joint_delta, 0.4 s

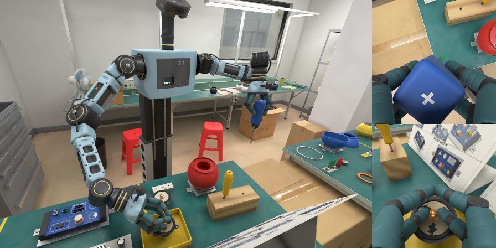R joints 18 51 -36 65 141 -44 -12, 557 -307 85, 61 69 -39, 75 -67 -1, 0, tips 19 -5 130, 19 8 131, -19 12 132, -19 -14 131. L joints 69 53 -54 114 77 -98 113, 489 198 332, 26 -11 -96, -50 -86 -3, 30, tips 20 21 129, 19 -25 131, -19 -15 129, -19 12 127. Torso joints 915. Base. Camera 897 -499 614, -72 54 -43, 58 81 4

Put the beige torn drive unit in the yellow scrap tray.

R503476503463495488478500t500501499i500496499m500494498r500506498 L501501501501501499501485t499478490i502536483m502527484r502477487 B500500500
